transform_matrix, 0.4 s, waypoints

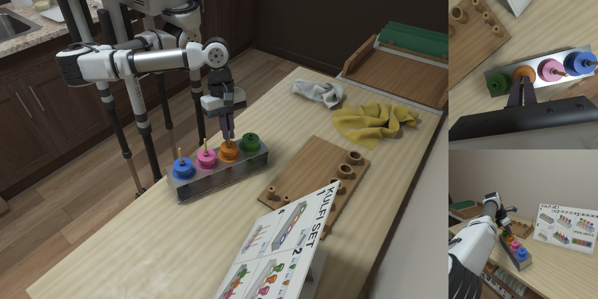R 586 -171 1006, 27 -13 -95, -40 -92 1, 6. Base. Camera 970 -626 1553, -46 53 -71, 76 65 -2
matrix: 0.875 -0.402 0.271 0.586 -0.382 -0.916 -0.127 -0.171 0.299 0.007 -0.954 1.006; gripper: 0.006
base: 0.000 0.000 0.000

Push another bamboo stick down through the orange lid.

matrix: 0.876 -0.402 0.267 0.587 -0.382 -0.916 -0.125 -0.171 0.295 0.007 -0.956 1.003; gripper: 0.021
